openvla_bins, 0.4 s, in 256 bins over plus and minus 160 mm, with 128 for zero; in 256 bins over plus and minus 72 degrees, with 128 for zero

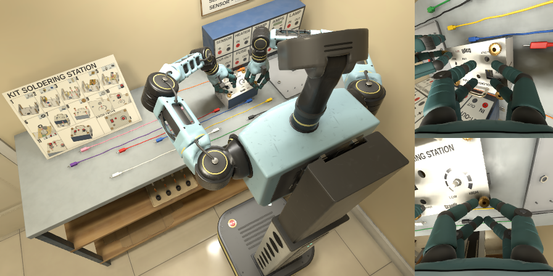R 216 -235 1181, 8 61 79, 94 -31 14, 17, tips 18 -16 131, 19 17 131, -19 7 131, -19 -9 131. L 91 -229 1179, 52 32 79, -79 53 30, 24, tips 19 20 131, 19 -20 131, -19 -19 131, -19 20 131. Base. Camera 963, -5 -54 -84

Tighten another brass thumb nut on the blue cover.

135 121 131 124 86 63 51 128 128 128 128 128 128 128 135 128 128 123 128 128 128 128 128 128 128 92 128 128 128 128 128 128 128 128 128 128 128 128 128 128 128
